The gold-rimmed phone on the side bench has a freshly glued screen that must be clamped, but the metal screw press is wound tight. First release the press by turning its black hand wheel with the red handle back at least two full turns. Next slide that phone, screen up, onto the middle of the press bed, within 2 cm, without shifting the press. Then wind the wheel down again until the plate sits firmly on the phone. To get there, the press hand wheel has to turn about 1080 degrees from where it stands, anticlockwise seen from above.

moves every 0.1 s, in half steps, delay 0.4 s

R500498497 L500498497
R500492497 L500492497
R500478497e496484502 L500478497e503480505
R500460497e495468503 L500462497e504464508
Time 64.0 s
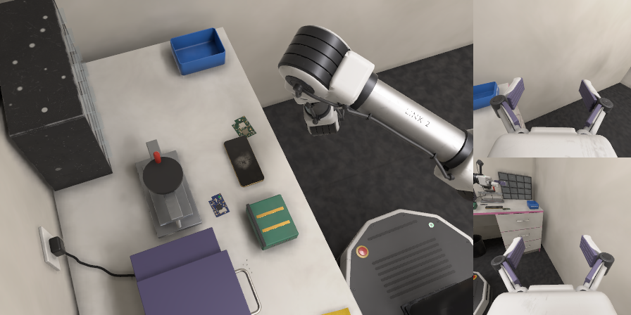C562 R708719516401507512510482598096e765651463 L558720444508507599600501492096e533642371

R501452498e493458505 L500452497e504454511
R501456498e493462505 L500458497e505458512
R500468497e493474505 L501470498e504470511
R500486497 Le504488511
hold
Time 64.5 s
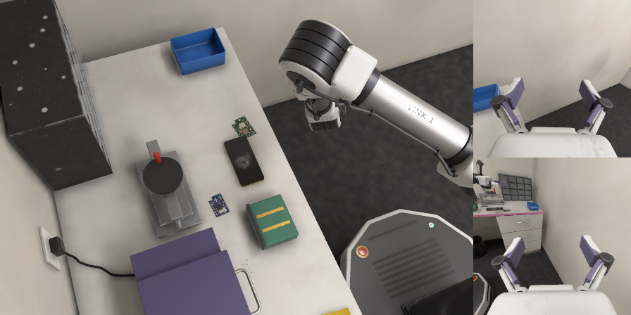C562 R708714516401507512510482598096e765647463 L558714444508507599600501492096e533638370

hold
L500496497
hold
hold
L500500497
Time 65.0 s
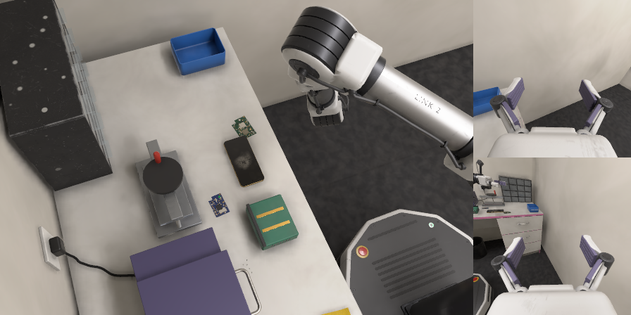C562 R708709516401507512510482598096e765641463 L558710444508507599600501492096e534632371

L503506500495502496500
L504514501491506492500
L506522505485510487500
L506532505477512484500
L505542504470512480500
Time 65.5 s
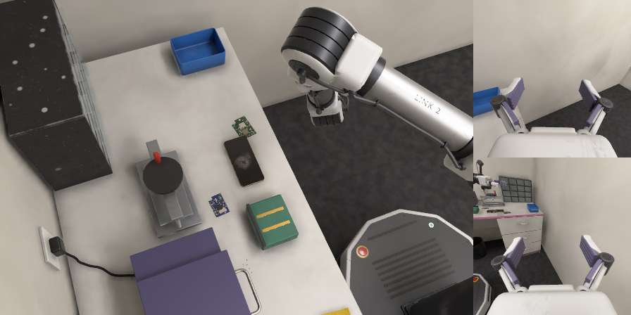C562 R708709516401507512510482598096e765641463 L558710444508508599600501492096e533632371

L500550500461510478500
L493558496454508478500
L483564489445502479500
L468570482440496482500
L452570474435486485500
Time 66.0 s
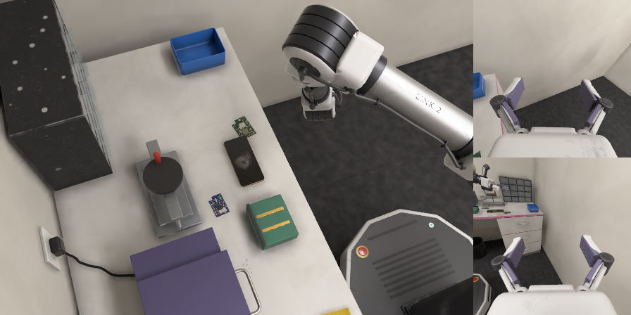C562 R708709516401507512510482598096e765641463 L559719446520527594597483484096e534631371

L433564466431476490500
L413556458429464499500
L391544450430454507500
L371530443433442515500
L356510436440428523500
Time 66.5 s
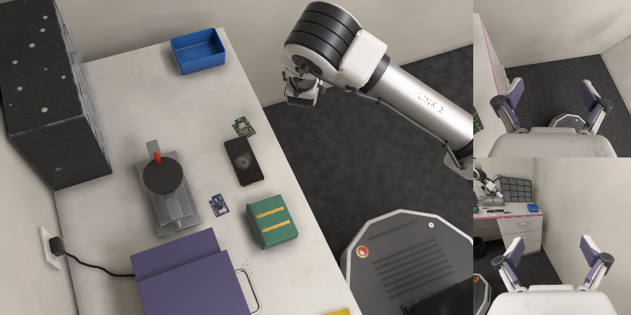C562 R708709516401507512510482598096e765641463 L550737441522566571593463506096e535629370

L345492428448416529500
L340478421459408534500
L355476415472404534500
L370476412482404537500
L388476413491410539500
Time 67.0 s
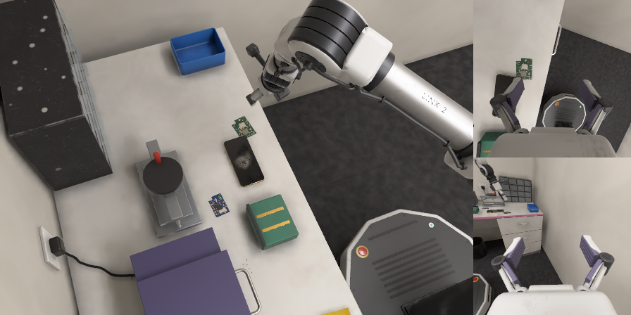C562 R708709516401507512510482598096e765641463 L517743426486595529574491566096e535625369

L402476415497418539500
L416476419501426537500
L429474426504434537500
L442474435505444535500
L455476445503454531500
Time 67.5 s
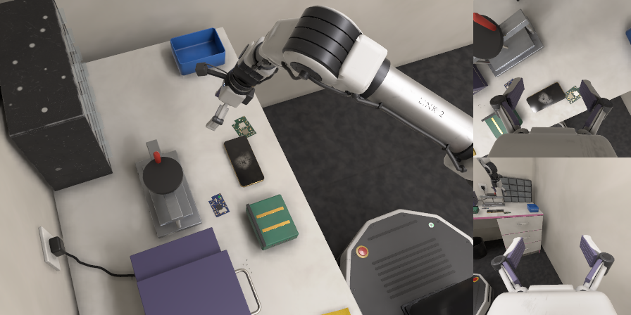C562 R708709516401507512510482598096e765641463 L485738405452587491504513599096e533628365

L467480455503464525500
L478484467502474520500
L486490479501484514500
hold
L501498496
